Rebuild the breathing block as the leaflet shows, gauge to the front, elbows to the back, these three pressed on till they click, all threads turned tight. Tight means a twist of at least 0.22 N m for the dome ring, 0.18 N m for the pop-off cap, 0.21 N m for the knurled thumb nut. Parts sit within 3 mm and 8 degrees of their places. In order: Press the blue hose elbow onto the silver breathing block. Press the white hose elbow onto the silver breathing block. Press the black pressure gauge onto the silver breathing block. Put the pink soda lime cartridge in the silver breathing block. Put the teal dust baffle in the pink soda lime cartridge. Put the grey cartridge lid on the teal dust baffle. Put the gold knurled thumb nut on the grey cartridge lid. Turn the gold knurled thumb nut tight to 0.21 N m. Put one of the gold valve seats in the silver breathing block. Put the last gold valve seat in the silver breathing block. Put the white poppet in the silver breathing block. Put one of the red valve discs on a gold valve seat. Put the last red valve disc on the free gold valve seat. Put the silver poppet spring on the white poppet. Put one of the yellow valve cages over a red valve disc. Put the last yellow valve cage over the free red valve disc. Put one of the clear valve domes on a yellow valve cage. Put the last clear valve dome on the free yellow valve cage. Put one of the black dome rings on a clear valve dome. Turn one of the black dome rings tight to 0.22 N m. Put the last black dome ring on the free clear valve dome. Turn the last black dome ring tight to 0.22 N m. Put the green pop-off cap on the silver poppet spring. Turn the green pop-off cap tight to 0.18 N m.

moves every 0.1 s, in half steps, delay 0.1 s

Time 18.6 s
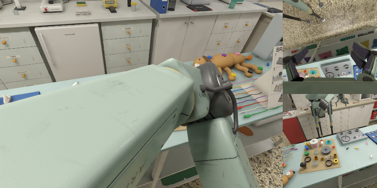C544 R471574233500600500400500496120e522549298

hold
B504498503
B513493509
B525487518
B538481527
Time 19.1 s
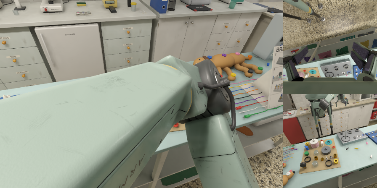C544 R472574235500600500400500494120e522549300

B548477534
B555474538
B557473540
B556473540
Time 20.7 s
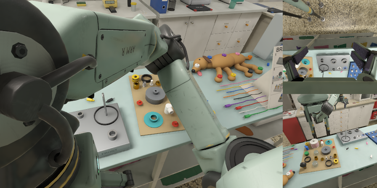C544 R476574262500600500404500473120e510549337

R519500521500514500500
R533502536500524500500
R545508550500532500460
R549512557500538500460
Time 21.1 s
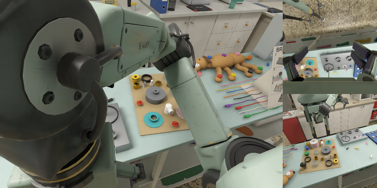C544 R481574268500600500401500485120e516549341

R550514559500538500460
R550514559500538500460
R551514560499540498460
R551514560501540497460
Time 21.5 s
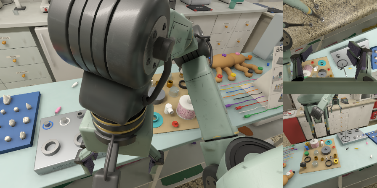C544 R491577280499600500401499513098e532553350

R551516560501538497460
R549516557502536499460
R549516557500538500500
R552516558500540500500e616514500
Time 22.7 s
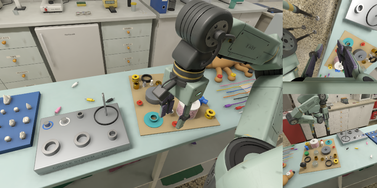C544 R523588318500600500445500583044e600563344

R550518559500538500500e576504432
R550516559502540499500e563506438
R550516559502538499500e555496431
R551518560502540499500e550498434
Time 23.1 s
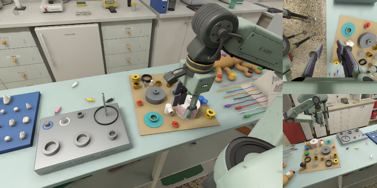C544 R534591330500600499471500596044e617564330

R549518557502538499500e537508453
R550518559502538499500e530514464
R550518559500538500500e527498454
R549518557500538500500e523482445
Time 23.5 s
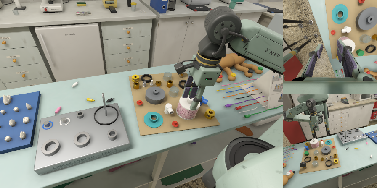C544 R545595343500600499498501600044e625565319

R549518557502538499500e516486456
R549518560502538499500e513498471
R550518561502538499500
R550518559502538499500
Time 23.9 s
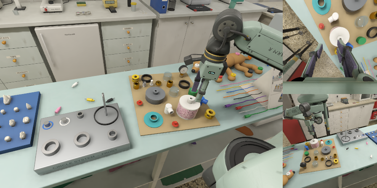C544 R556599355500600499526501596044e629564310

R550520559502540499500
R550522559502540499500
R548522558502538499500
R547522556502536499500
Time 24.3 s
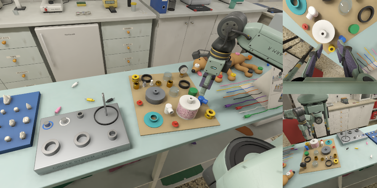C544 R567604368500600499553501585044e631564308

R541520550503532501500
R529520534502522499500
R515524517500512500500
R502540508
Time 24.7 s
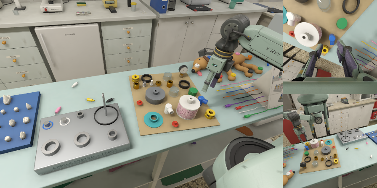C544 R574608376500600499569500573044e631565309

R499556503
R500552500
R499538498
R499520498
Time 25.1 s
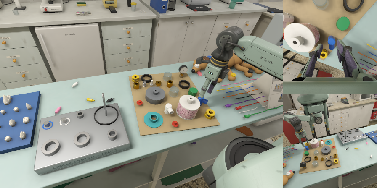C544 R574618377500600499569501572044e633570309

hold
hold
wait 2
R500508504500496500500
R501516509502492499500
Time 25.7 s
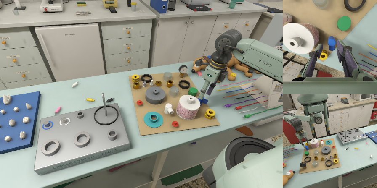C544 R574620377500600500569500572044e633571309

R502530511502490499500
R501536509500492500500
R500534504
R499526503500498500500
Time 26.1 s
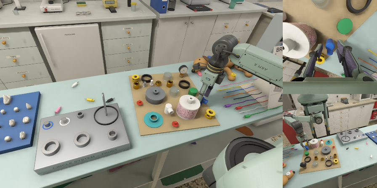C544 R574626379500600500565500576044e633574311

R500514500
hold
hold
R500498500500500500472
hold
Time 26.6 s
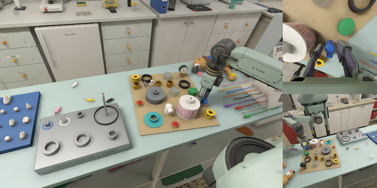C544 R574629379500600500564500577044e634576311

hold
hold
hold
hold
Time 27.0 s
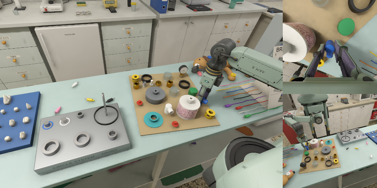C544 R574629379500600500564500577028e634576311

hold
hold
hold
hold
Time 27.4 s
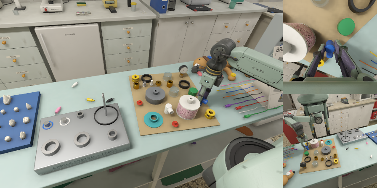C544 R574629379500600500564500577027e634576311

hold
hold
R500486500
R500468500
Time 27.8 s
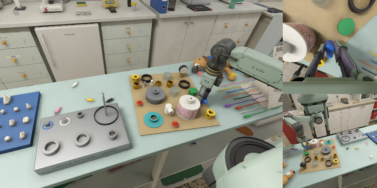C544 R574629379500600500564500577027e634576311

R500440500
R500422500
R500424500
R496440500500498500500
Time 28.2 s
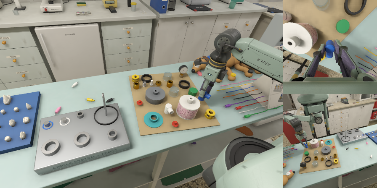C544 R574618379500600500564500577027e632570310

R474458503500490500500
R450470506500478500500
R426478508500470500500
R413484509500464500500
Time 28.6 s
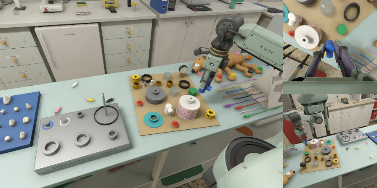C544 R569607379500600500558500581027e629566314

R406488506500460500500
R408492505500460500500
R410492504500462500500
R408494500501460502500
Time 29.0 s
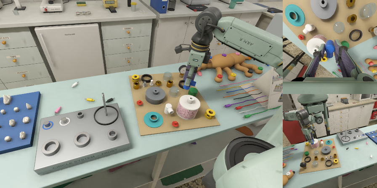C544 R550605381500600500534500594027e620564326

R410496497501460502500
R410496497501460502500
R410496497500462500500
R410498492500462500500
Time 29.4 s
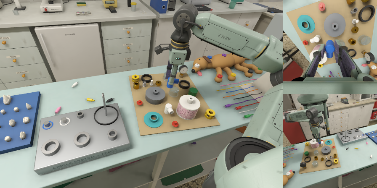C544 R531603381500600500505500600027e608563338

R412498489500460500500
R412498489501460502500
R414498487501462502500
R413500486501462502500
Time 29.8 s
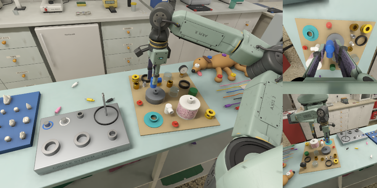C544 R512603379501600500476500597027e594563348

R414500483500460500500
R415500480500460500500
R415500478501460502500
R417502477501462502500
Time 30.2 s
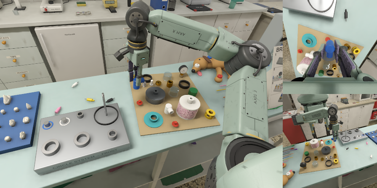C544 R494603375501600500449500586027e579563355

R415502473500460500500
R415502473500460500500
R416502470501460502500
R419502468499462503500
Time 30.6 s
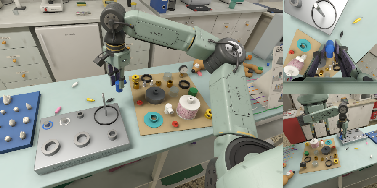C544 R476603370501600500426501568027e562564358

R420504466500462500500
R420506466500462500500
R419506464501460502500
R420504461501460502500
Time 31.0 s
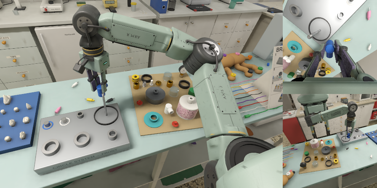C544 R459604363501600500410501544027e546565359

R422506457501462502500
R418508455501460502500
R420508454500460500500
R422508453500462500500
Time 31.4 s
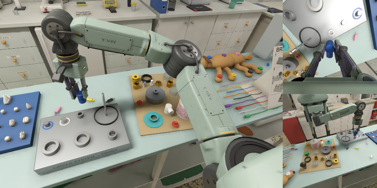C544 R442605354500600500401500516027e529567356

R422510450501462502500
R424514449499460503500
R426518448499462503500
R431522450501464502500
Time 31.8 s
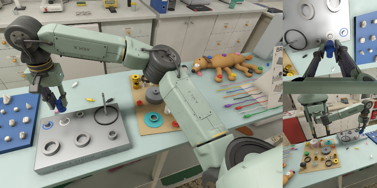C544 R425607343500600500401500488027e513569350

R451522464501474502500
R473520481500486500500
R490514494
hold
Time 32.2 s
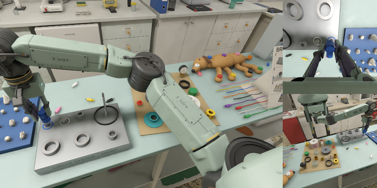C544 R415612336500600500405500469027e502572344

hold
hold
hold
R496500500500498500500
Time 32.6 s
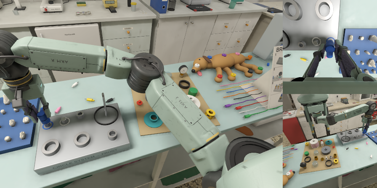C544 R414613335500600500405500469027e502572344

R493500500500496500500
R495500499500496500500
hold
hold
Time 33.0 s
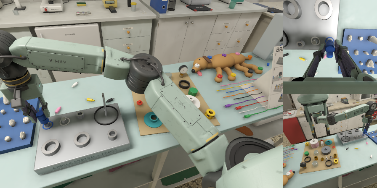C544 R413613335500600500406500467027e501572344

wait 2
R500502500
R500506500
R500510500
R500512500
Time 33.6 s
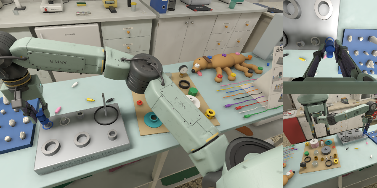C544 R413613335500600500406500467027e501572344

R500512500
R498510501
R498510501
R500512500
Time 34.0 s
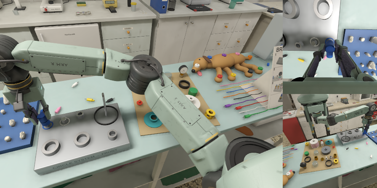C544 R413616335500600500406500467027e501574344

R500514500
R500510500
R500510500
R500512500
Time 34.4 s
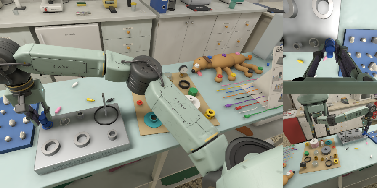C544 R413618335500600500406500467027e501575345

R500512500
R499510498
R499514498
R499518498
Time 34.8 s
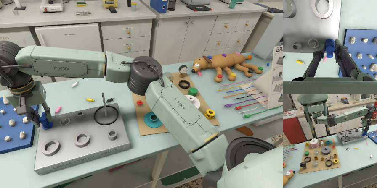C544 R413619335500600500406500467027e501575345

R500522500
R500526500
R500530500
hold
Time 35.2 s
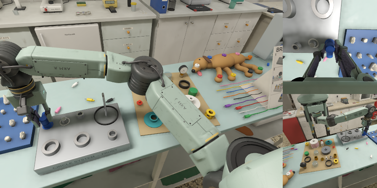C544 R413619335499600501406500467027e502576345

R497532499
hold
hold
hold
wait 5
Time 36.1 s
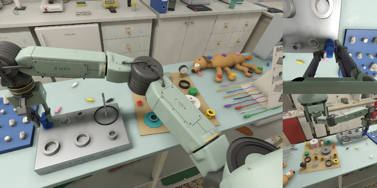C544 R413620335499600501406500467027e502576345

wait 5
R500514500
R500498500
R499496498
R499496498
hold
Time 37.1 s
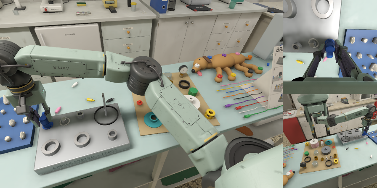C544 R413619335501600500406501467027e501575345

hold
hold
R500498500
hold
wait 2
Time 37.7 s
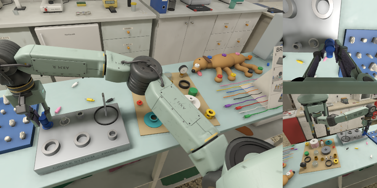C544 R413619335500600500406500467027e501575345

hold
R500492500
R500482500
R500472500
R500468500
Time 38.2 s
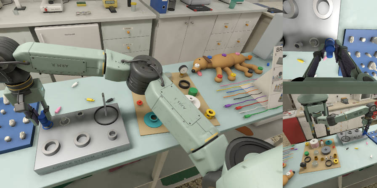C544 R413616335500600500406500467027e501574345

R499472498
R499480498
R500490500
hold
